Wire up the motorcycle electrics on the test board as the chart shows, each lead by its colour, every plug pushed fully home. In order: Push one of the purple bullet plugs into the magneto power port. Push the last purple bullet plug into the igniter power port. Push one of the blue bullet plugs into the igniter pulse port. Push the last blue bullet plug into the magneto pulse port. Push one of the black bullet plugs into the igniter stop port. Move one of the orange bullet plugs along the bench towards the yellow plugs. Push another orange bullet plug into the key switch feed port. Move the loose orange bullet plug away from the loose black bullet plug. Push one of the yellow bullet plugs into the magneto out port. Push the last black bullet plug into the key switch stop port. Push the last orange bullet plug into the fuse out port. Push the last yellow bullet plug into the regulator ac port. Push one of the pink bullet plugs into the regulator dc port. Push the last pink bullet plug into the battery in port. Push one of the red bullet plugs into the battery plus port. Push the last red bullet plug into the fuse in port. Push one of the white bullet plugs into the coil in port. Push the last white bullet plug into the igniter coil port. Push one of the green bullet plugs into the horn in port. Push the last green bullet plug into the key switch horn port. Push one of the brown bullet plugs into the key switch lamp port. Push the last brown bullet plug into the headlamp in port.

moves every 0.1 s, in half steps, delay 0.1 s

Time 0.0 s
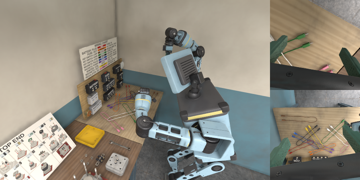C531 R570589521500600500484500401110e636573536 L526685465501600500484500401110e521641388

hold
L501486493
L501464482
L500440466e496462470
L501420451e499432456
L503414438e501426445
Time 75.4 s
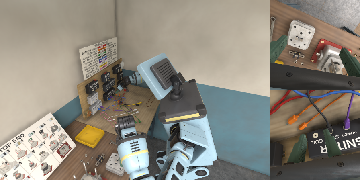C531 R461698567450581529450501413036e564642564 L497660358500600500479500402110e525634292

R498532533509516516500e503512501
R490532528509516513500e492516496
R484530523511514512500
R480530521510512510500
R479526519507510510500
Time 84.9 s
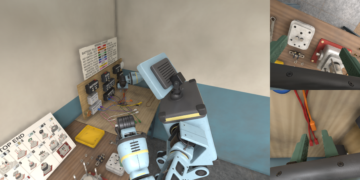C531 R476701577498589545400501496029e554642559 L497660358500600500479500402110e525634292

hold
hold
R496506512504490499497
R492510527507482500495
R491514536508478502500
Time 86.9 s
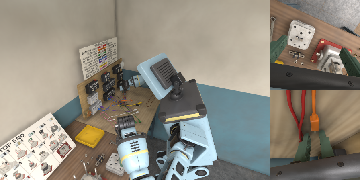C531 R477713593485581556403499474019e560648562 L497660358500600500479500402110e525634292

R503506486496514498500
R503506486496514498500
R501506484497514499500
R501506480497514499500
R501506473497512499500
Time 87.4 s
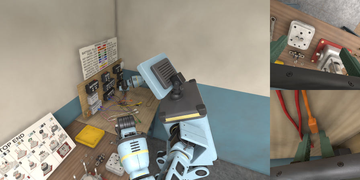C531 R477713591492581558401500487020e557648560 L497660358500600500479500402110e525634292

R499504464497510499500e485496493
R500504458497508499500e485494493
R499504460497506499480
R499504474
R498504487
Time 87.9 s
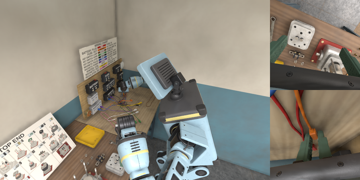C531 R477713583497581558400500494011e553647558 L497660358500600500479500402110e525634292

hold
hold
hold
R499480496
R499454496497498499500
R499426498498496501500
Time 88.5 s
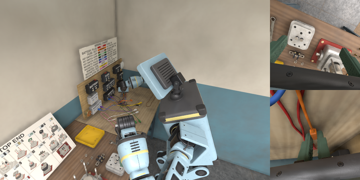C531 R477710582497582558400500494011e553647558 L497660358500600500479500402110e525634292

R497410495500490500500
R494398492500484500500e516460509
R493394490500482500500e517456507
R492394488500480500500e515456504
R491394487500478500500
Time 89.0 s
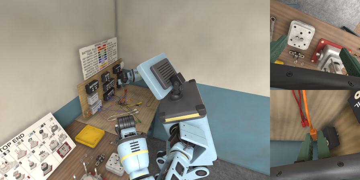C531 R476685580489582556402500482011e558638561 L497660358500600500479500402110e525634292

R489394481500474500500
R488404472502468499500
R479420452500456500500
R471446430499446498500e506478498
R464484416500442500500e502490499
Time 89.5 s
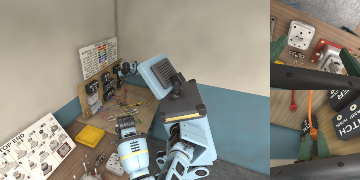C531 R471659571472582550413500451011e561629561 L497660358500600500479500402110e525634292

R459516409500440500500e497504499
R453540411499444498500
R447550415497450499500
R442558426498458501500
R444554439498466501500
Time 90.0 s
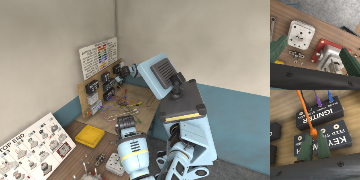C531 R458667548452583529449500414011e558630560 L497660358500600500479500402110e525634292

R456542457500478500500
R471530472500486500500
R485516486e491500494
hold
hold
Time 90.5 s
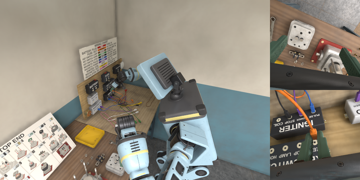C531 R449675539448583521463500407011e550634556 L497660358500600500479500402110e525634292

hold
R516500489502500506500
R533500475505500511500
R547500463506500515500
R555502457507500517500
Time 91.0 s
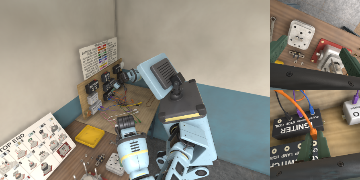C531 R454675535443579523463500407011e553634558 L497660358500600500479500402110e525634292

R558510453508500519500
R552522452508500519500
R538540457506500515500e509516506
R524560464502500511500e497520499
R508570473
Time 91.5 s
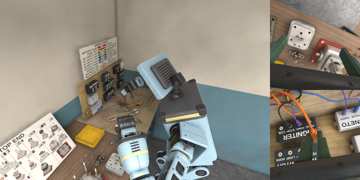C531 R467681523431567528463500407011e560638562 L497660358500600500479500402110e525634292

R497578478
R495582482
R493576483
R494568487e479528488
R497560492e483520490
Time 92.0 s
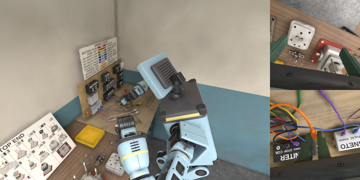C531 R466702517430566528463500407011e555647559 L497660358500600500479500402110e526633292

R499544496
R499530498500500500521
R500516500
R500506500
hold
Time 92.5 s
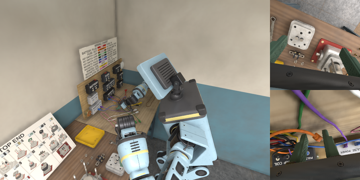C531 R466711516430566528463500407032e553652557 L497660358500600500479500402110e525634292

R500496500
R503482498499500498500
R508466497499500496500
R517456493498500489500
R525456490494500485500
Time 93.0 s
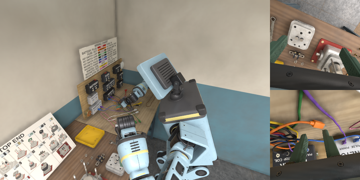C531 R467706516432568527463500407032e553650558 L497660358500600500479500402110e525634292

R525464490493500483500
R520474494494500487500
R509486496
R503496501501500497500
R500500500
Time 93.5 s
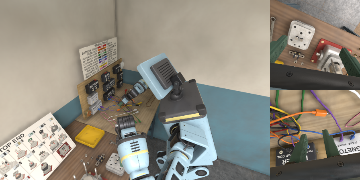C531 R472699514439576524463500407032e555645559 L497660358500600500479500402110e525634292

Re496490498
hold
hold
hold
hold
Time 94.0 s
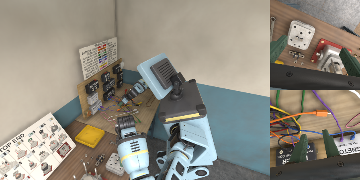C531 R472699514440576524463500407032e554643559 L497660358500600500479500402110e525634292

hold
hold
hold
hold
hold
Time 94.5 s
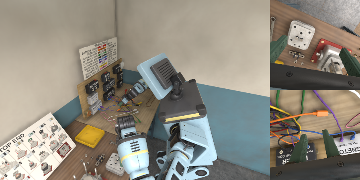C531 R472699514440576524463500407032e554643559 L497660358500600500479500402110e525634292

hold
hold
hold
hold
hold
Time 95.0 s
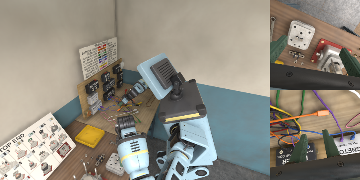C531 R472699514440576524463500407032e554643559 L497660358500600500479500402110e525634292

hold
hold
hold
hold
hold
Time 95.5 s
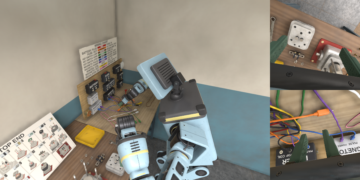C531 R472699514440576524463500407032e554643559 L497660358500600500479500402110e525634292

hold
hold
hold
hold
hold
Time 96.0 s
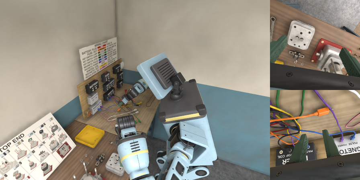C531 R472699514440576524463500407032e554643559 L497660358500600500479500402110e525634292

hold
hold
R500502500499488498500
R499502498498472494500
R499502498498460489500
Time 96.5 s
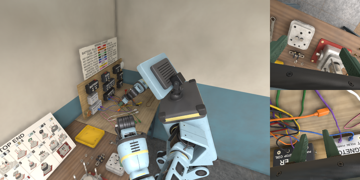C531 R472699514439577520469500405032e555643560 L496660358500600500479500402110e525634292

R499502496496450488497
R499502496496448488500
R501500497499450488500
R501502497501452487500
R502502499502452489500e503486501
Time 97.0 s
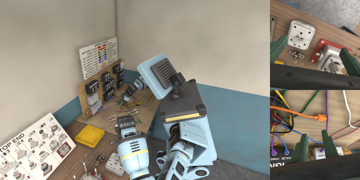C531 R472700513446584492514500401029e563642563 L497660358500600500479500402110e525634292

R502502499505452489500
R503502501505452489500
R504502499505450489500
R504502499508450490500
R503502498508450490500
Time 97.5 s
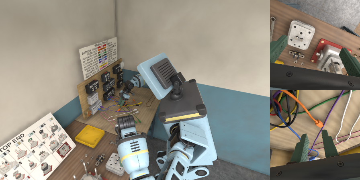C531 R473700513463589475556500417029e562640563 L497660358500600500479500402110e525634292

R503502498509450492500
R502502499508460494500
R501500502507474495500e484492491
R501500502503486498500
hold
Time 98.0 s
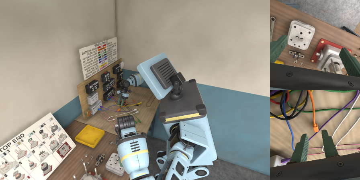C531 R473701513479593470581500441029e556640560 L497660358500600500479500402110e525634292

hold
hold
R496516491495504503496
R490532482490506507494
R488544479488508508500
R485544479488508508500
